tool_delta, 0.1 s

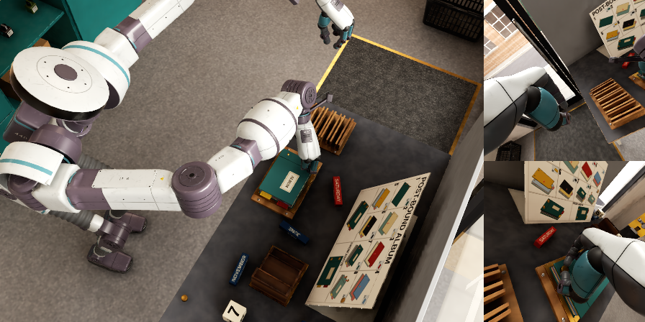R 188 1463 805, 0 100 -1, 15 -1 -99, 5, tips 24 40 133, 26 75 137, 9 56 79. L 270 1249 1128, -1 100 -1, -87 0 49, 2, tips 21 -41 153, 24 -74 155, 9 -54 92. Base. Camera 2372, -1 87 49, 100 1 0

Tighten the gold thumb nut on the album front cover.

R502502500501500447504t500496500i500503499m500500500 L500500500500500500501t500501501i500500500m500500500 B500500500
